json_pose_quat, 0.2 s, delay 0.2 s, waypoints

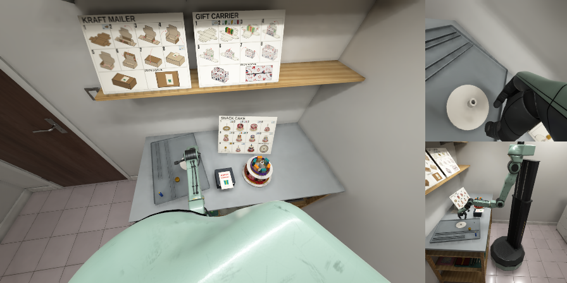R 566 -309 882, -5 -6 -100, 85 -53 -1, 20, tips 19 29 148, 20 83 150, 8 52 89, -13 49 79. Base. Head -43 52. Camera 85 -51 1761, 45 -42 -79, -68 -73 0
{"arm": {"position": [0.566, -0.309, 0.882], "rotation": [0.016, 0.875, 0.483, -0.036], "gripper": 0.020, "thumb": [0.019, 0.029, 0.148], "index": [0.020, 0.083, 0.150], "middle": [0.008, 0.052, 0.089], "ring": [-0.013, 0.049, 0.079]}, "base": [0.000, 0.000, 0.000], "head": [-0.749, 0.906]}

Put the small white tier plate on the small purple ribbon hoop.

{"arm": {"position": [0.596, -0.291, 0.864], "rotation": [0.003, 0.899, 0.437, -0.010], "gripper": 0.019, "thumb": [0.019, 0.029, 0.149], "middle": [0.007, 0.052, 0.090], "ring": [-0.013, 0.048, 0.080]}, "base": [0.000, 0.000, -0.001]}
